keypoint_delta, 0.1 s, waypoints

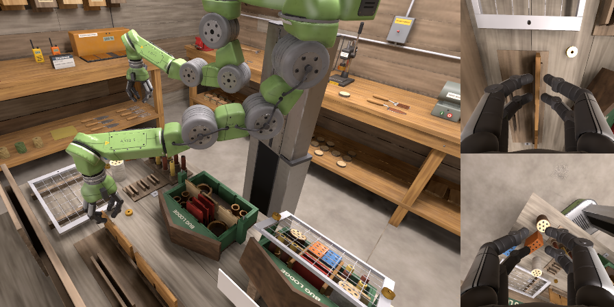R -388 518 1154, 1 100 0, 99 0 -13, 25, tips 18 -21 146, 18 21 147, -18 21 147, -18 -20 147. L -355 666 571, 1 100 -1, 69 0 72, 16, tips 18 17 145, 18 -14 145, -18 -15 145, -18 14 145. Base. Camera 1581, 4 57 82, 100 -7 0

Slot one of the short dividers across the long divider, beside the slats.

R500500500495500501504500499t500500500i500500500m500500500r500500500 L501503501502499504494499495t500502501i500495501m500497501r500505501 B500500500
